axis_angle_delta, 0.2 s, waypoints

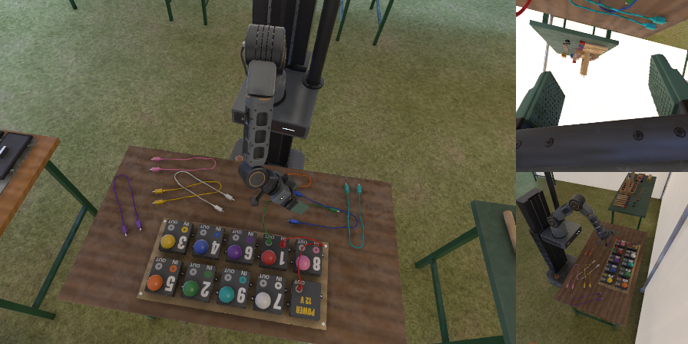R 471 210 188, -14 75 -64, -85 -42 -30, 90. Base. Camera 952 184 1058, -52 -11 -84, -27 96 3

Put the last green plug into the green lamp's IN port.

position: -1.2 1.1 -0.8; rotation: 0.20 0.94 0.26 13.3
base: 0.0 0.0 0.0
